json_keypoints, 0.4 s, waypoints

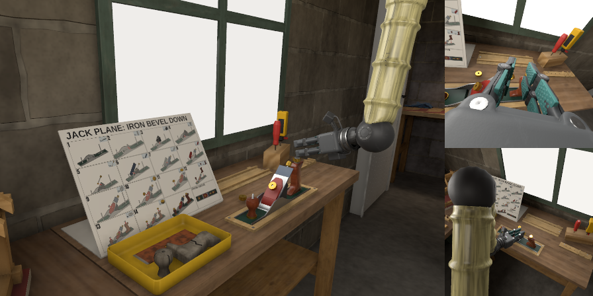R 691 -326 182, 66 -66 -36, -71 -70 -2, 23. Base. Camera 772 659 426, 17 -95 -26, -98 -18 3
{"arm": {"points": [611.9, -246.7, 225.5, 706.4, -310.8, 182.8, 675.6, -341.1, 182.0]}, "base": [0.0, 0.0, 0.000]}

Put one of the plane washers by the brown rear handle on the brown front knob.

{"arm": {"points": [591.9, -269.1, 190.7, 691.0, -338.9, 177.3, 660.2, -369.2, 177.3]}, "base": [-0.1, 0.1, 0.000]}
